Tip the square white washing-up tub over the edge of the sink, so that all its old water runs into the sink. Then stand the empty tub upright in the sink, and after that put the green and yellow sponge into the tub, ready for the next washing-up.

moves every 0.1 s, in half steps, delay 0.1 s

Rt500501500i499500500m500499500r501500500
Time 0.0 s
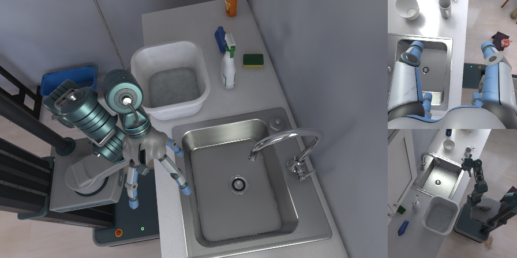C563 R464649292508591460417528548160t500407658i593500658m500593658r407500658e408623335

R500500504502502499500t500512500i488500500m500488500r512500500
R501498513505506496500
R505498526508512492500t500511500i489500500m500489500r511500500
R506498539511518486500t500510499i490500499m500490499r510500499
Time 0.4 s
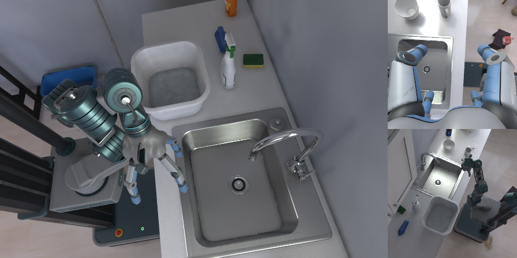C563 R464649293509592462419529551146t500418658i583500658m500583658r417500658e407623336

R509498555518524481500t500511500i489500500m500489500r510500500
R509496570523530479500t500511500i489500500m500489500r511500500
R509496581527536477500t500512500i489500500m500489500r511500500
R509498586529540476500t500511500i489500500m500489500r511500500
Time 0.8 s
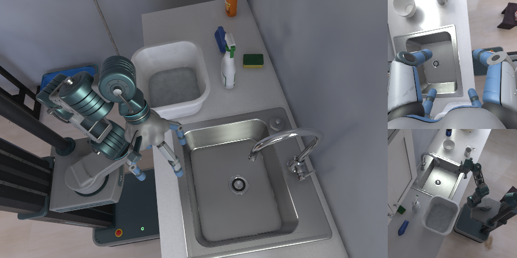C563 R466649306515595473435530570122t500430658i571500658m500571658r428500658e402623341

R508500588530542478500t500511500i489500500m500489500r511500500
R508500588531542480500t500512500i489500500m500489500r511500500
R506502589531544482500t500512500i489500500m500489500r511500500
R505504590530544484500t500512500i489500500m500489500r511500500
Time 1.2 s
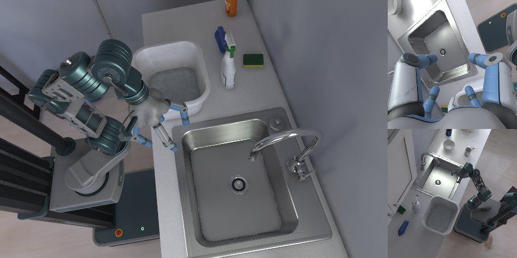C563 R468649325524596488465520591095t500445658i559500658m500559658r441500658e394623346

R505504590531544486500t500512500i488500500m500488500r512500500
R503504591531544491500t500505500i488500500m500488500r512500500
R500506590532544493500t500505500i494500500m500494500r506500500
R498508590532546493500i494500500m500494500r506500500e479498507
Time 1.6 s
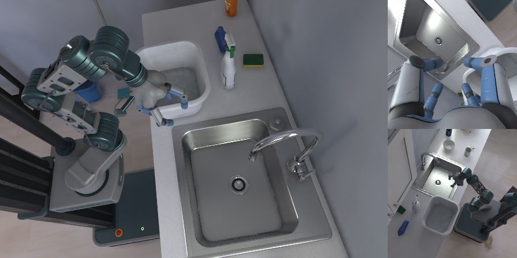C563 R469650345530595500498500600070t500456658i546500658m500546658r454500658e387624347

R496510591531546495500t500505499i495500499m500495499r505500499
R495510592529548496500t500509498i487500497m500487497r513500497
R496514589530548498500t500499500i499500500m500499500r501500500
R492514591530548500500i502500500m500502500
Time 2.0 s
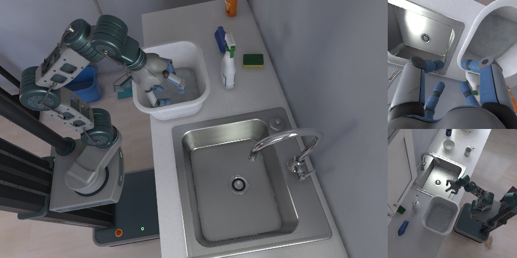C563 R468652365536593510532478592055t500463657i537500657m500537657r462500657e384623349

R490514592529548501500t500495501r495500501
R488516593529548501500
R485518594529548501500
R486518592529548501500
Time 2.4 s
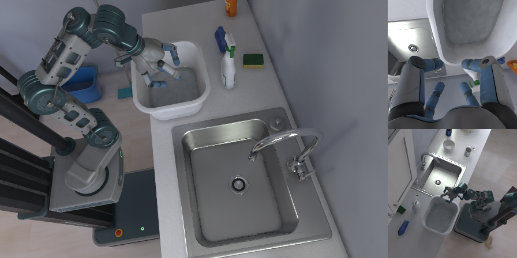C563 R466656385540590515562461569064t500459658i541500657m500541657r459500658e385623346

R483520595527548501500
R480524598527548501500
R479526597527548501500
R478528595526550499500
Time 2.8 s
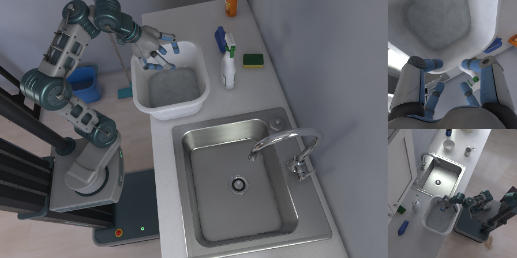C563 R463661405545588516581452534064t500459658i542500657m500542657r458500658e389623348

R474530599526550499500
R473532602527550497500
R472534600526548495500
R467536600526548495500
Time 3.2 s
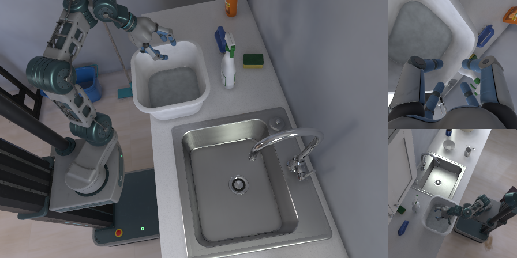C563 R458667425552584514585449493064t500459658i542500657m500542657r458500658e389623360

R467538600525548493500
R466540596525546491500
R470538585523540492500
R474530570518532492500
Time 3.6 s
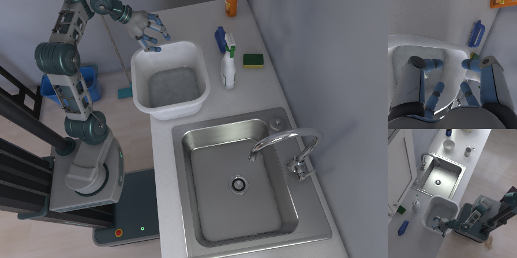C563 R450676448560579509572450452064t500459658i542500657m500542657r458500658e384630385

R481522550515524494500
R487514534509516496500
R495506518505508498500
R499502507
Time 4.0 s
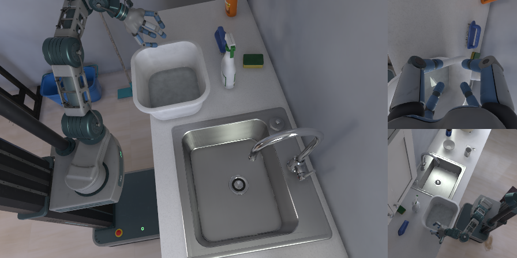C563 R447680456564577506563452439064t500459658i542500657m500542657r458500658e381637396

R500500500
R499500498500500500500
R500500500
hold
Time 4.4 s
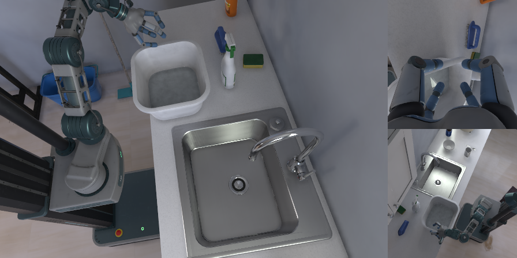C563 R447680456564577506563452439064t500459658i542500657m500542657r458500658e381637396

hold
R499508503
R501520508498500501500
R510534509495500502500
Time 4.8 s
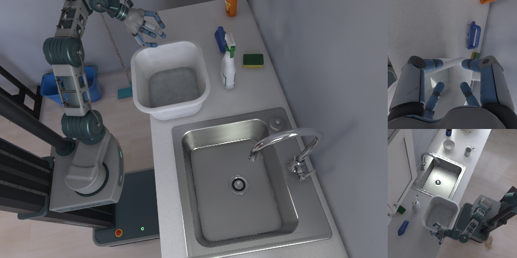C563 R447681456564577506563452439064t500459658i542500657m500542657r458500658e381637396

R519548505491500504500
R521556497487500506500
R516560493487500506500
R509556490487498506500
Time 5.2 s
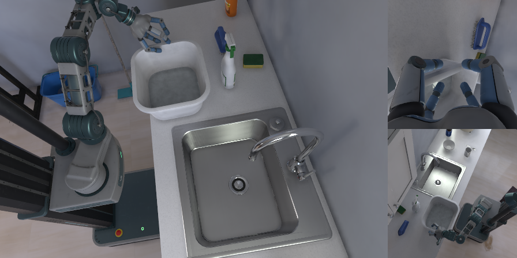C563 R451693456561579499565449443064t500459658i542500657m500542657r458500658e385641400

R504548485489498505500t500506500i495500500m500495500r506500500
R501534488493500503500t500503499i497500499m500497499r504500499
R501520493t500511497i483500495m500483495r518500495
R500510496499500503500t500505500i496500500m500496500r505500500
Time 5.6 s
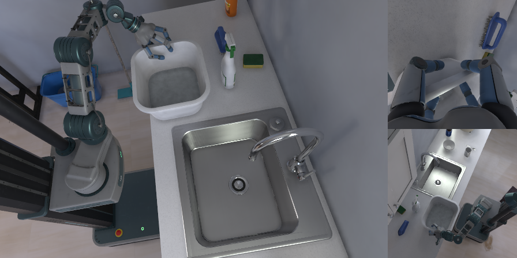C563 R451701454560580495566447447057t500463657i538500657m500538657r462500657e386641400

Rt500503501i498500501m500498501
Rt500501502i501500503m500501503r499500503
Rt500503500i498500501m500498501r502500501
Rt500505500i496500500r504500500
Rt500505500i495500500m500495500r505500500
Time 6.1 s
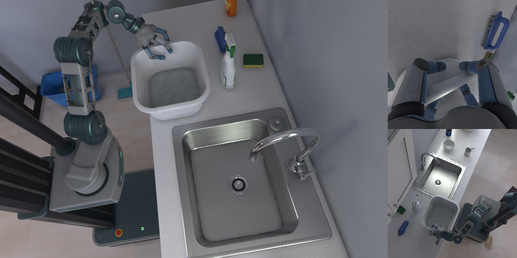C563 R451702454559581495567448447045t500468657i533500657m500533657r468500658e387641400

Rt500504500i495500500r505500500
Rt500505500i495500500m500496500r505500500
Rt500505500i494500500m500495500r505500500
Rt500505500i494500499m500495500r505500500
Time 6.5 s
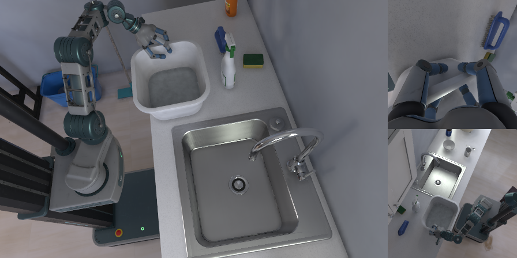C563 R451702454559581495567448447035t500474657i530500658m500528657r474500658e387641400

Rt500505500i493500499m500495500r505500500
Rt500505500i493500499m500495500r505500500
Rt500505500i493500499m500495500r505500500
Rt500505500i493500499m500495500r505500500
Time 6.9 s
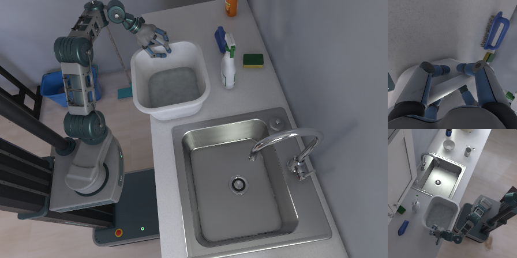C563 R451702454559581495567448447023t500480657i526500658m500523657r480500658e387641400

Rt500505500i493500499m500495500r505500500
Rt500505500i493500499m500495500r500500499
Rt500505500i492500499m500500499r500500499
Rt500505500i491500498m500501499
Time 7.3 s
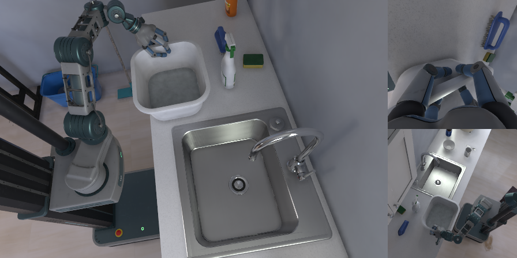C563 R451702454559581495567448447013t500486658i523500659m500518658r482500658e387641400

Rt500505500i491500498
Rt500505500i490500498
hold
Rt500503499i492500497m500497499r504500499
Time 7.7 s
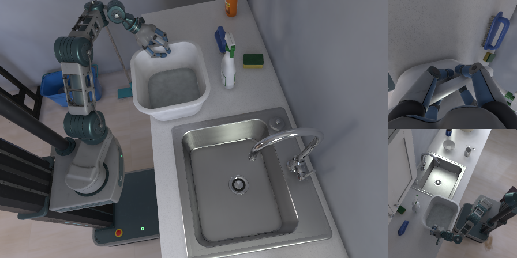C563 R451702454559581494567448447009t500492658i520500660m500520657r481500658e387641400

Rt500512492i477500487m500481490r520500489
Rt500521485i463500475m500467479r534500478
Rt500524481i458500468m500462472r540500470
Rt500523483i460500470m500463473r539500471
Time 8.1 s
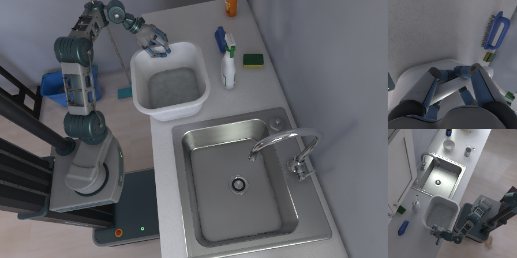C563 R451702454559581494567448447004t500495656i517500658m500518656r482500657e387641400

Rt500522484i462500472
Rm500464474
hold
hold
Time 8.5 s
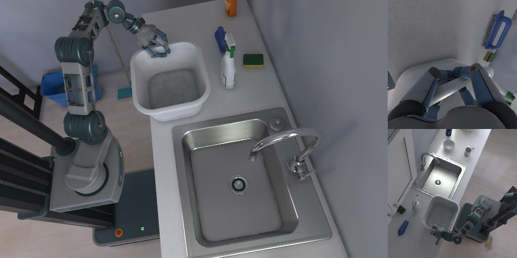C563 R451702453558581493567447448002t500496655i515500657m500517656r483500657e387642401

R502492499
R503484497504502498500
R506472489506504499500
R508460483509504500500i464501473m499464473r538501471
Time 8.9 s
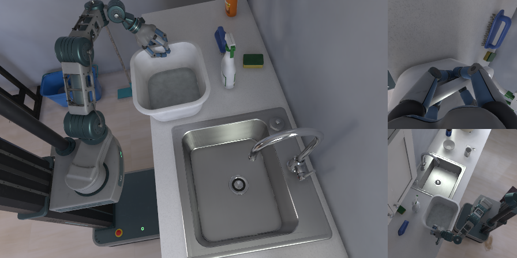C563 R451701453559581493566447447002t500496655i515500657m500517656r483500657e387642401

R511444471516504502500i464501474m499463473r538501471
R513434459523502503500i465501475m499463473r538501471
R512426449528500503500t499521484i466501476m498463473r538501471
R514426442528498505500t499521484i467501476m498464473r538501471
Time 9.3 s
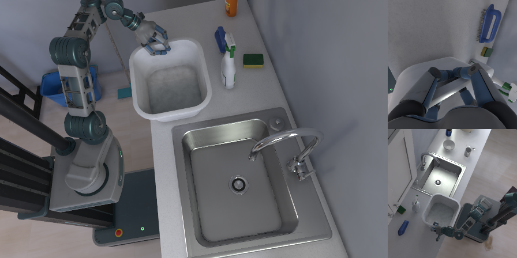C563 R454689446557582500566455440003t500496655i513500656m500517656r483500657e388631385

R516428436530496504500t499521484i467501477m498464473r538501471
R519432433531494506500t499521485i467501477m498463473r538501471
R519434433531492506500t499522485i467501477m498464473r537501471
R521436434531492506500t499522485i468501477m498463473r537501471
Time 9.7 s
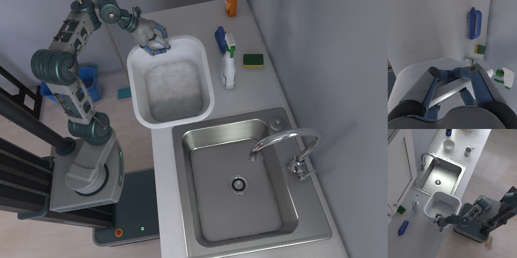C563 R456677435554582516568468434003t500495655i513500656m500517656r484500656e389624365

R523440433532490508500t499522485i468501478m498463473r537501472
R527444431530488509500t499522485i468501478m497463473r537501472
R532448429530488509500t499522485i468501478m497463473r537501471
R537452429530490509500t499522484i469502478m497463472r537501471
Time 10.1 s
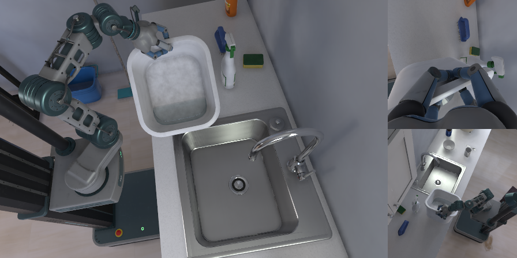C563 R461664421549579536572486432003t500495655i513500656m500517656r485500656e389624340

R541456425527492508500t499522485i469502479m497463473r537501471
R546460425526492508500t499522485i469502479m497463473r537501471
R548464426524494509500t499522484i470502479m497463472r537501470
R549468424522496510500t499522484i470502480m497463472r538501470
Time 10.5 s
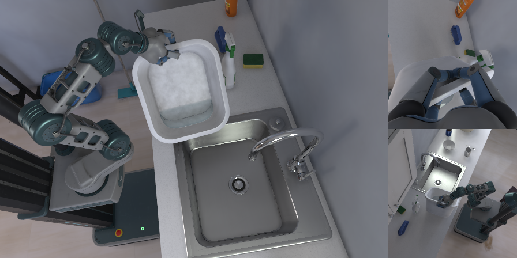C563 R469655407543573553576503435003t500495656i512500656m500517656r485500656e393626321

R548472424519498509500t499522484i471502480m497463472r538501470
R547476427518500505500t499522484i472502481m497463472r538501470
R546482432518500505500t498523484i472502481m496462471r538501470
R544484435515500504500t498523484i472502481m496462471r538501470
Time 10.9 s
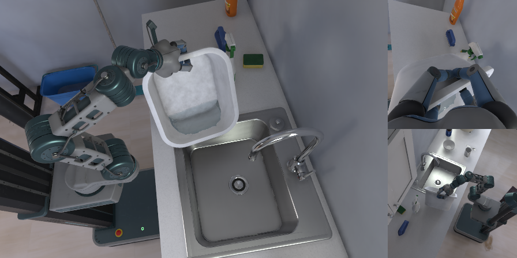C563 R479651392538566565575519436004t500494656i512500656m500518656r484500657e400625310

R544486435514500502500t498523484i473502481m496462471r538501470
R543490439514502502500t498523484i473502482m496462471r538501470
R541492440514504502500t498523484i473502482m496462471r538501470
R540494443514506502500t498523485i473502483m496462471r538501470
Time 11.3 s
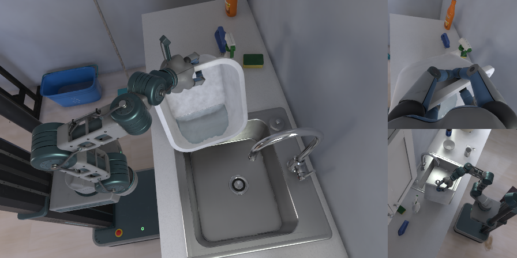C563 R490649377536558573573531439004t500495656i512500656m500517656r484500657e407623303

R539496444514506502500t498522485i473502483m496462471r538501470
R538500446516506502500t498522485i474502483m496462471r538501470
R534504448516506502500t498522484i474502482m496462470r539501469
R530504450516506502500t498522484i474502482m495462470r539501468
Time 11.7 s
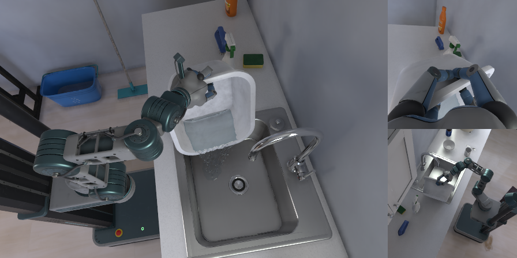C563 R499649366539549578569541440003t500495656i512500656m500517656r484500657e411623298

R527504453516506502500t498522485i474502483m495462471r538501469
R524504455516506502500t498522485i474502483m495462470r538501469
R519504454516506502500t498522485i474502483m495462470r538501469
R516504456518504501500t498522485i475502483m495462470r538501469
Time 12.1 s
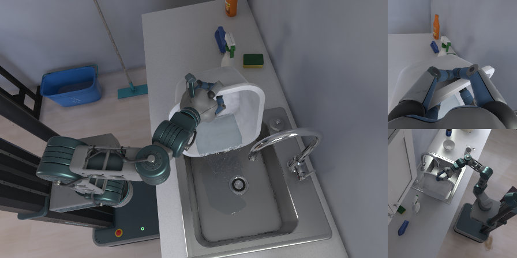C563 R505651356542540582566549443003t500495655i512500656m500517656r484500657e415623293

R514508457519504503500t498522485i475502483m495462470r538501469
R514508457517504504500t498522485i475502484m495462470r538501469
R512508458517504504500t498522485i475502484m495462470r538501469
R509508461516502502500t498522485i475502484m495462470r538501469
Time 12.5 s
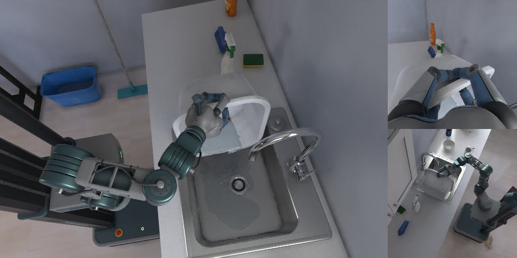C563 R508652349543531585564556447003t500495655i512500656m500517656r484500656e418624290

R507506471512502501500t498521485i475502484m495462469r538501469
R504502483507502501500t498521485i475502484m495462470r538501469
R499500494505500502500t498521486i475502485m495462470r538501469
Rt498521486i476502485m494462470r539501469
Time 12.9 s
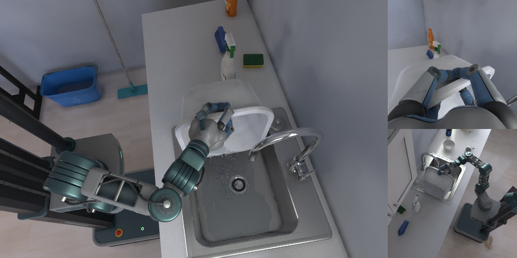C563 R510654342545525586562560450003t500495655i512500657m500517656r484500656e420625286

R499498498504500500500t497521486i476502485m494462470r539501469
Rt497521486i476502485m494462470r539501469
Rt497521486i476502485m494462470r539501469
Rt497521486i476502485m494462470r539501469
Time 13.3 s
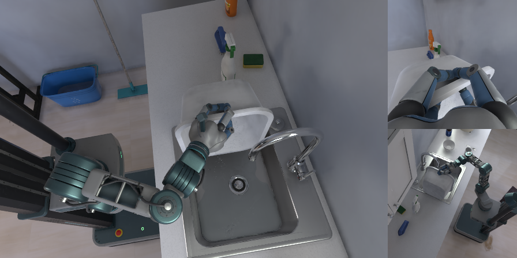C563 R509654342544524586562561451003t500495655i513500657m500517656r484500656e421625286

Rt497521485i476502485m494462469r539501468
Rt497521485i476502485m494462469r539501468
Rt497521485i477502485m494462469r539501468
Rt497521486i477502486m494462469r539501468
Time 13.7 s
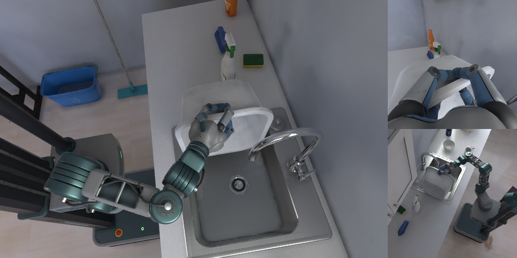C563 R509654342544524586562561451003t500495655i513500657m500517656r484500656e421625286

Rt497521486i477502486m494462469r539501468
Rt497521486i477502486m494462469r539501468
Rt497521486i477502486m494462469r539501468
Rt497521486i477502486m494462469r539501468
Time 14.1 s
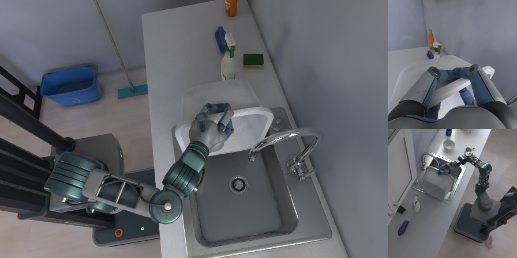C563 R509654342544524586562561451003t500495655i513500657m500517656r484500656e421625286

Rt497521486i478502487m494462469r539501468
Rt497521486i478502487m493462469r539501468
Rt497521486i478502487m493462469r539501468
Rt497521486i478502487m493461469r539501468
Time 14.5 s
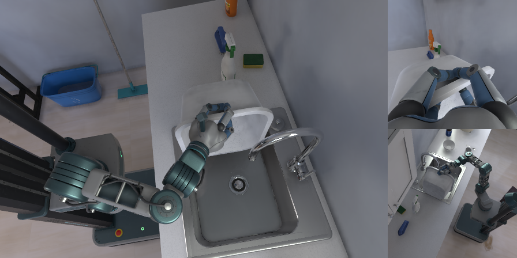C563 R509654342544524586562561451003t500495655i513500657m500517656r484500656e421625286

Rt497521486i478502487m493461469r539501468
Rt497521486i478502487m493461468r539501467
Rt497520486i479502487m493461468r539501467
R499492503500500500500t497520486i479502487m493461468r539501467
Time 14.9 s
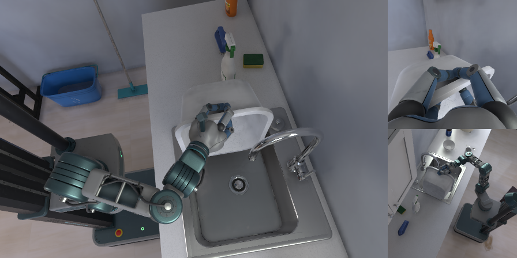C563 R509654342544524586562561451003t500495655i513500657m500517656r484500656e421625286

R500488504497500499500t497520486i479502487m493461468r539501467
R500480509488500499500t497520486i479502487m493461468r539501467
R502474514479500498500t497520486i479502488m493461468r539501467
R502472519472500497500t497520486i480502488m493461468r539501467
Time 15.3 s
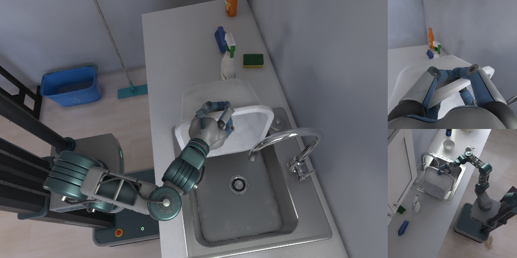C563 R510652343544528585562559448003t500495655i513500657m500517656r485500656e420624287

R502478519468502497500t497520486i480502488m493461468r539501467
R502488519464502498500t497520487i480502489m493461468r539501467
R502500519462502499500t497520487i480502489m493461468r539501467
R501512517462502497500t497520487i481502489m493461468r539501467
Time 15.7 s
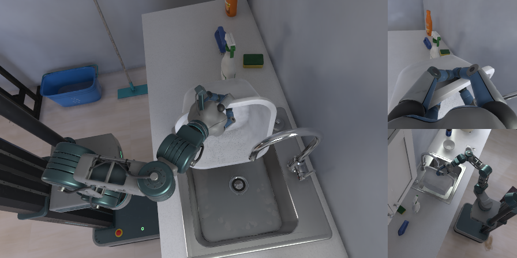C563 R510649347545549574563541434003t500495655i513500657m500517656r484500656e418624294

R499520513462502497500t497521486i481502489m493461468r539501467
R500530511462502497500t496521486i481502489m492461468r539501467
R503544507462502497500t496521487i481502490m492461468r540501467
R502554504462502497500t496521487i482502490m492461468r540501467
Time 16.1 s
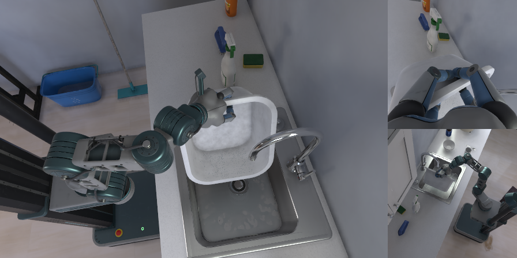C563 R511655350547565560563523426003t500495656i513500657m500517656r484500656e417623299

R500560500459504496500t496521486i482502489m492461467r540501466
R501566497459504496500t496521486i482502490m492461468r540501467
R499572494459504496500t496521486i482502490m492461467r540501466
R501580487460504498500t496521486i483502490m492461467r540501466
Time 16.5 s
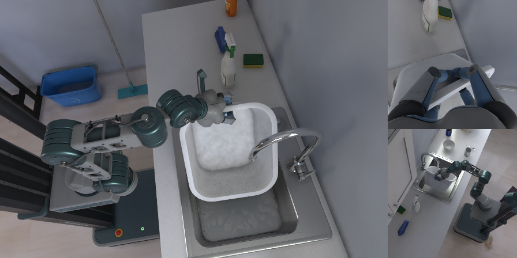C563 R512668350549577540562501421003t500494656i512500657m500517656r484500657e412623307

R501586478462502497500t496521486i483502491m492461467r540501466
R502592471461502495500t496521486i483502491m492461467r540501466
R503596466461502495500t496521486i483502491m492461467r540501466
R501598467463502495500t496521486i484502491m492461467r540501466
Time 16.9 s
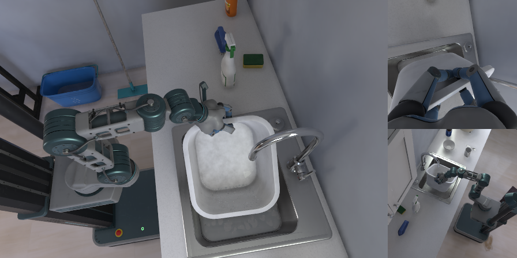C563 R513687346551584519560481423004t500494656i512500657m500517656r484500657e410623314

R501598471465502496500t496521486i484502491m492461468r540501466
R501594478465500496500t496521486i484502491m492461468r540501466
R501588487465500496500t496521485i484502491m492461467r541501465
R498582495470500496500t496521486i484502491m492461467r541501465
